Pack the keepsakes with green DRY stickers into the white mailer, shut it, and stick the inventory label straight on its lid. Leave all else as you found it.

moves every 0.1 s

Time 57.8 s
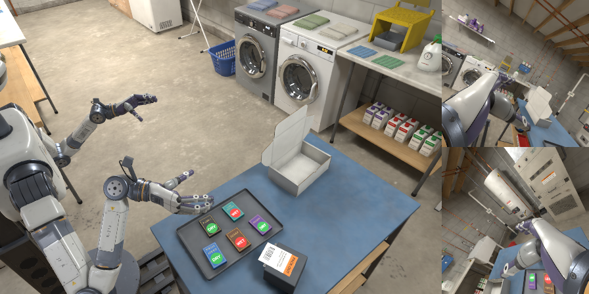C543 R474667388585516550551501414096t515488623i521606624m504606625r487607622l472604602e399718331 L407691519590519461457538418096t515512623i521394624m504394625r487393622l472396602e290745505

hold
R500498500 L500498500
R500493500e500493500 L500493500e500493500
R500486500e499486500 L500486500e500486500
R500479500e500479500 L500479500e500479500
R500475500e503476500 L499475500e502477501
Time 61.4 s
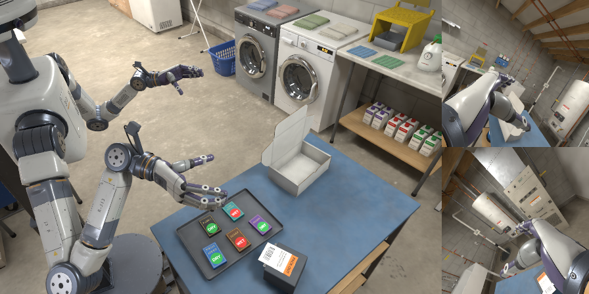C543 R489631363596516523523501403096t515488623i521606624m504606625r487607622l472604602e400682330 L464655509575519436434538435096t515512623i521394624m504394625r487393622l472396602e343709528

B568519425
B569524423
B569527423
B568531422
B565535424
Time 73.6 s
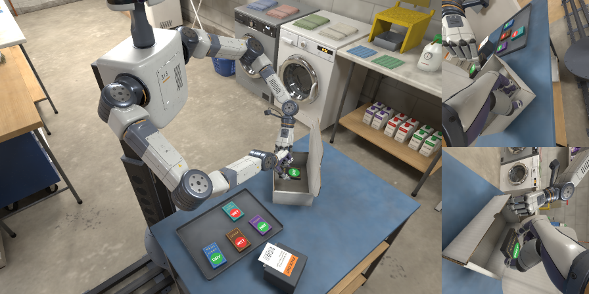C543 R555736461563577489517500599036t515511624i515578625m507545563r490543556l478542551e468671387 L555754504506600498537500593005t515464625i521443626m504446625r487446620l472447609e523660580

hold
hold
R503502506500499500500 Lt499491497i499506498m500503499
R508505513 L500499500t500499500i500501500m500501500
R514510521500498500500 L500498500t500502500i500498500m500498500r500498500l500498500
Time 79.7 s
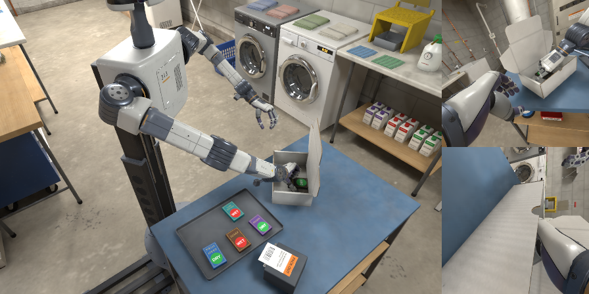C543 R568765471564577491513500599072t515487623i515606624m507543574r490540566l479539560e487668422 L541735534515588454417536543032t515477624i521430625m504430625r487429622l472427609e464663619

hold
hold
hold
Rl501500500
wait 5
R500499500
R499498500
R499495500
R497489500
R494480500
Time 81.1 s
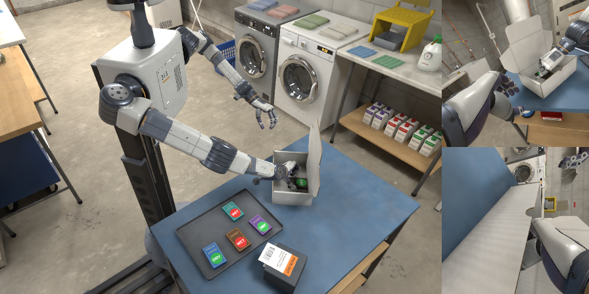C543 R568762471563577491513500599072t515487623i515606624m507543574r490540566l479539560e487668419 L541735534514588454417536543032t515477624i521430625m504430625r487429622l472427609e464663619

R488470500
R484460499
R481454495
R478453492500501499500
R472463485500505499500
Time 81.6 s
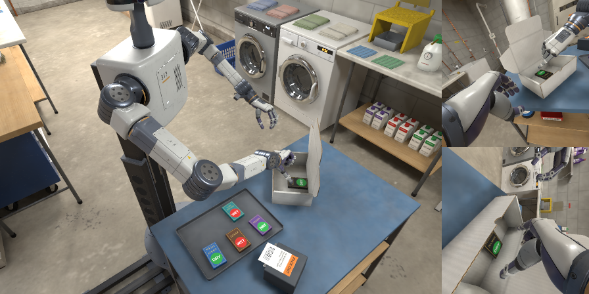C543 R558742469564576490514500599072t515487623i515606624m507543574r490540566l479539560e475672397 L541735534515588454417536543032t515477624i521430625m504430625r487429622l472427609e464663619

R467476477500508499500
R463489468500511499500
R460496463500512499500
R459501460499513499500
R459501460499513499500
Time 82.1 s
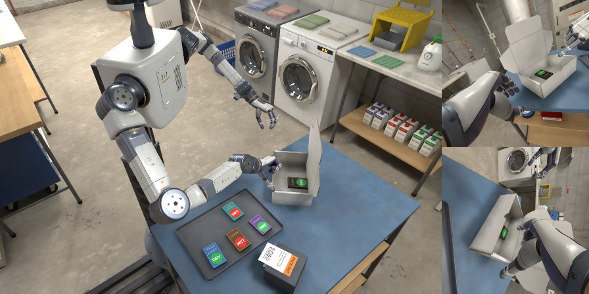C543 R539737451562575477533501594072t515487623i515606624m507543574r490540566l479539560e451682382 L541735534515588454417536543032t515477624i521430625m504430625r487429622l472427609e464663619

R458501461499514499500
R458501461499514499500
R459502461499513499500
R459501459499513499500
R459502460499514499500
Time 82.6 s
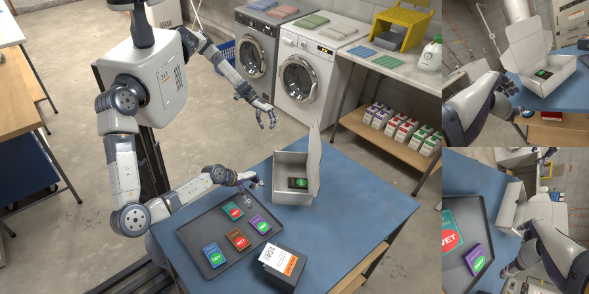C543 R518737431556574463554501584072t515487623i515606624m507543574r490540566l479539560e423685373 L541735534515588454417536543032t515477624i521430625m504430625r487429622l472427609e464663619

R459503460499514499500
R460508461499513499500e453488491
R461513461499513499500e456486493
R461519462499513499500
R462522463499512499500
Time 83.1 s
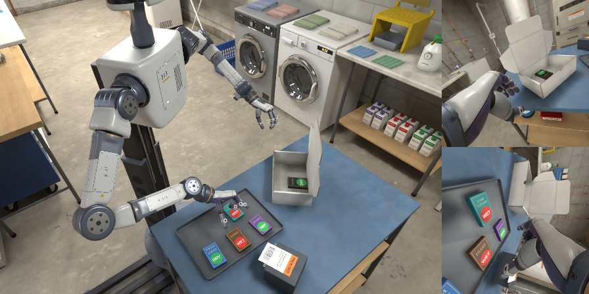C543 R498743411548572450572501570072t515487623i515606624m507543574r490540566l479539560e400679369 L541735534515588454417536543032t515477624i521430625m504430625r487429622l472427609e464663619

R462524463499512499500
R463523463499512499500
R464523465499512499500
R466521466499512499500
R473517474499509499500e484493502
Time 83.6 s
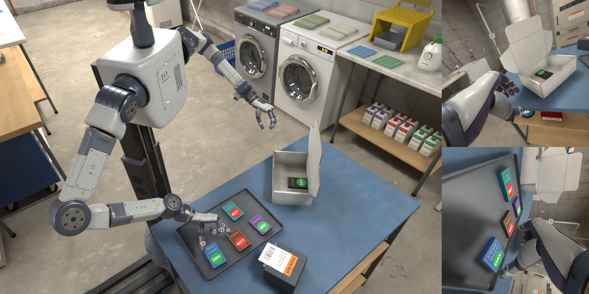C543 R480754393538571441584500554072t515487623i515606624m507543574r490540566l479539560e384674371 L541735534515588454417536543032t515477624i521430625m504430625r487429622l472427609e464663619

R482511482499506499500
R491506491500503500500
R497502496500502500500
hold
R500500500
hold
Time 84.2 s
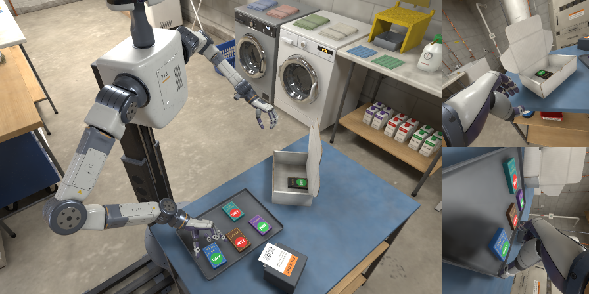C543 R476756389536570439586500550072t515487623i515606624m507543574r490540566l479539560e381673371 L541735534515588454417536543032t515477624i521430625m504430625r487429622l472427609e464663619

R501503500t500515502i500489502
R502507498500501501500t500516502i500488502
R504513497t500514501i500487501
R505519495t500509500i500489500
R505520496500501500500t500510500i500489500
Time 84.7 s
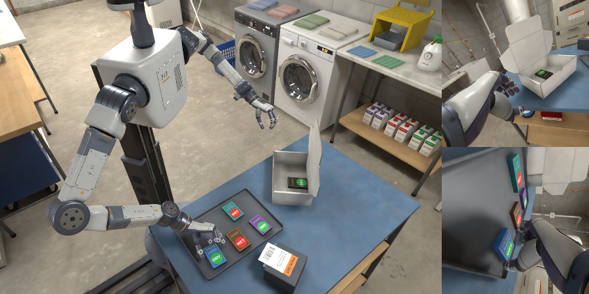C543 R477761388535571438587501549048t515504625i515590626m507543574r490540566l479539560e382676373 L541735534515588454417536543032t515477624i521430625m504430625r487429622l472427609e464663619

R503517497t500511500i500489500
R501511499t500510500i500489500
Rt500509500i500490500
Rt501500500i500497500
Rt502506499i501491499m500500498r500501498l500500498
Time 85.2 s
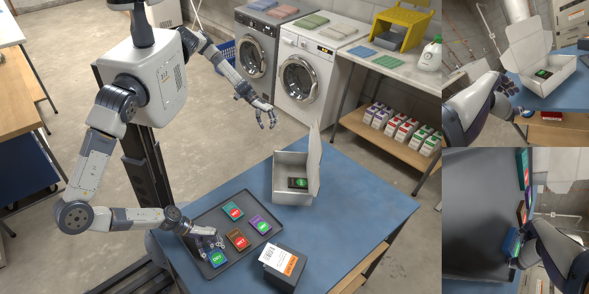C543 R478765387534570438587500549034t514513625i514580626m507543574r490540566l479539560e383680376 L541735535515588454417536543032t515477624i521430625m504430625r487429622l472427609e464663619

Rt503513498i502485498m500500497r500500497
Rt503516498i502484498m500500497l501500497
R499499500t503519497i503481497m500500497r500500497
R499494500t503519497m500500497r500500497l501501497
R502485502m500500497
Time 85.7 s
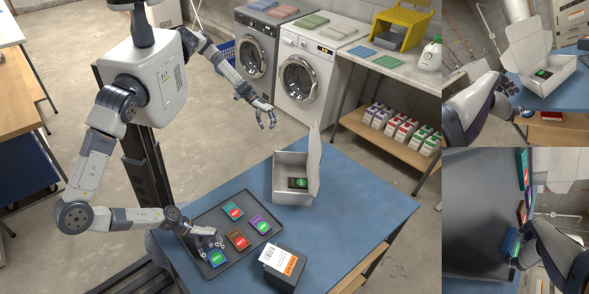C543 R478765387534571438587501549033t515514624i515579625m507543569r490540562l479539556e382679375 L541735534515588454417536543032t515477624i521430625m504430625r487429622l472427609e464663619

R506474505500498500500m500500497r500500497l500500498
R513467512500496500500m500500497l500500498
R520464521500493500500
R527464529500491500500m500500497r500501497l500501498
R531465532500490500500
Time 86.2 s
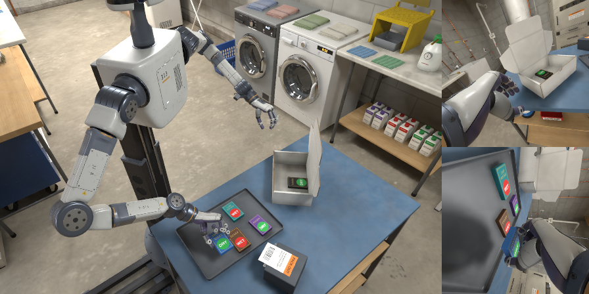C543 R486750395539571441583501556033t516514624i515579625m507543565r490540559l479540553e386675370 L541735534515588455417536543032t515477624i521430625m504430625r487429622l472427609e464663619

R534467534500489500500
R535471536500488500500m500501499r500501499l500501499
R536477538500488500500e536511499
R537487539500488500500
R540494540501487500500m500501499r499501499
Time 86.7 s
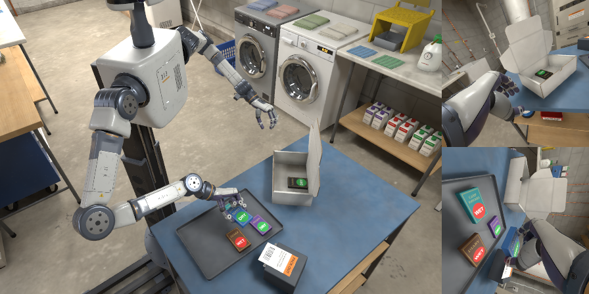C543 R504737413550570449570501571033t516514624i515579625m507544563r490541557l478541551e402680369 L541735534515588455417536543032t515477624i521430625m504430625r487429622l472427609e464663619

R541499542501486500500
R541500542500486500500
R540501542500486500500
R541501541500486500500
R541501541501486500500
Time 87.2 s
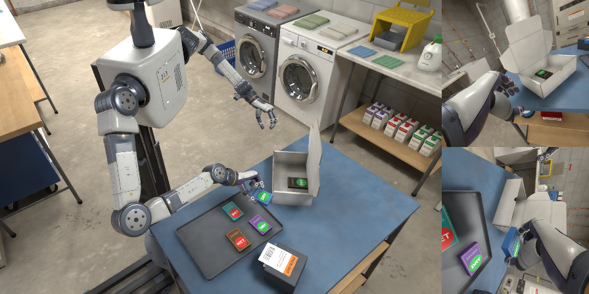C543 R525737435560571463552501586034t516514624i515579625m507545562r489542556l478541551e426687376 L541735534515588455417536543032t515477624i521430625m504430625r487429622l472427609e464663619

R541501541501487500500
R540501542501487500500
R540501542500486500500
R541501541500486500500
R540501540500487500500
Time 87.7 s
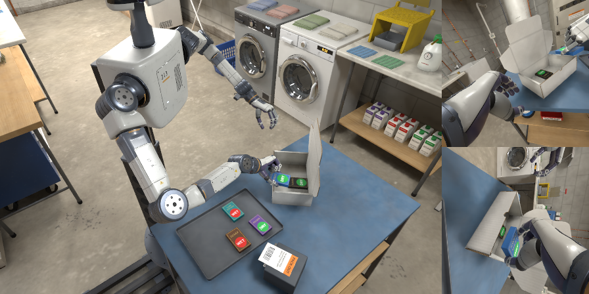C543 R545738456567571478530501595034t516514624i515579625m507545562r489542556l478541551e452685385 L541735534515588455417536543032t515477624i521430625m504430625r487429622l472427609e464663619

R539501539500487500500
R533500534500489500500
R525499525500492500500
R514500515501495500500
R506500506
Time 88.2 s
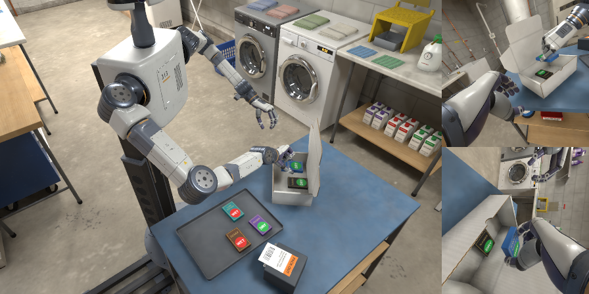C543 R560738471570571489515501599033t516514624i515579625m507545562r489542556l478541551e472676396 L542735534514588455417536543032t515477624i521430625m504430625r487429622l472427609e464663619

hold
hold
hold
R502506500t500518498r500501500
R504514500
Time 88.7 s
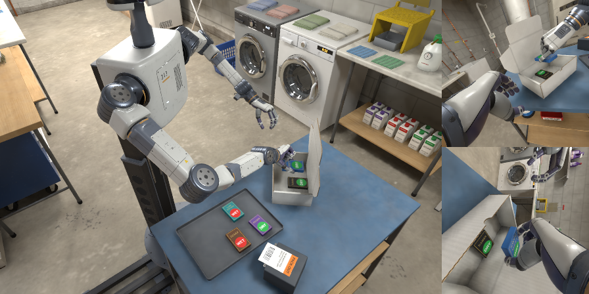C543 R561739471570571490514500599034t516514624i515579625m507545562r489542556l478541551e472675397 L541735534515588454417536543032t515477624i521430625m504430625r487429622l472427609e464663619

R508526499
R511535498
R512537499
R510534499
R508527499
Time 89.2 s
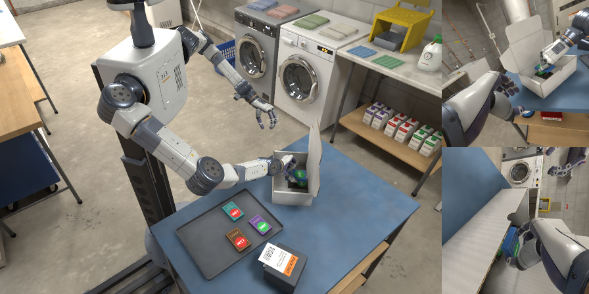C543 R566754471570571490514500599034t515514625i515579625m507545562r490543556l478541551e477677407 L541735534514588455417536543032t515477624i521430625m504430625r487429622l472427609e464663619

R506521499
R504514499
R502508499
R501504500
hold
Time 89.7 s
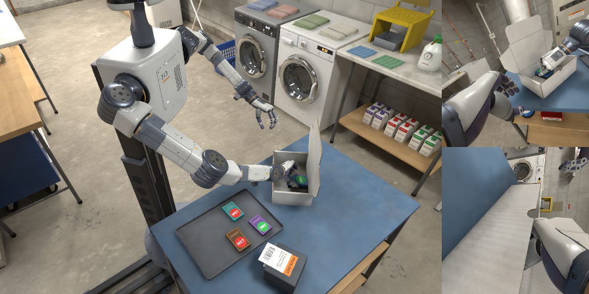C543 R568761471570571490514500599034t515514625i515579625m507545562r490543556l478541551e479677413 L541735534515588455417536543032t515477624i521430625m504430625r487429622l472427609e464663619

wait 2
Rt500509499i500490499
Rt500501500i500499500
Rt500498500i500502500
Rt500496500i500504500
Rt500490500i500510500m500499503r500499502l500499501
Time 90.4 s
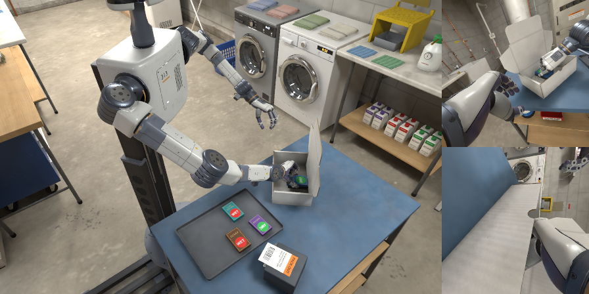C543 R568761471570571490514500599039t515510625i515582626m507545562r490543556l478541551e479677413 L541735534515588454417536543032t515477624i521430625m504430625r487429622l472427609e464663619

Rt500479499i500522499m500499506r500498504l500499504
Rt500479498r500499503l500499503
Ri500514498m500500506r500499506l501499506
Rm500500506l501499504
Rr500499505l501499504
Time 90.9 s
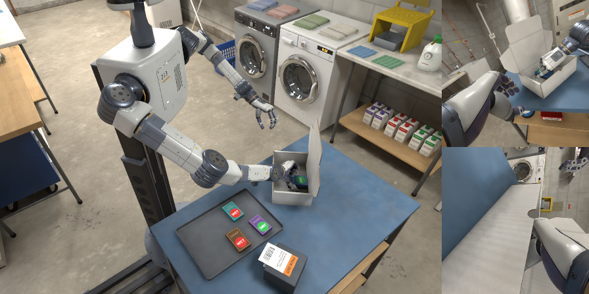C543 R568761471570571490514500599071t515488623i515604624m507544572r490541564l478539558e479677413 L541735534515588454417536543032t515477624i521430625m504430625r487429622l472427609e464663619

Rm500500503r500500502
Rr500500502
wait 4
R500498500
R499496500
R498490500
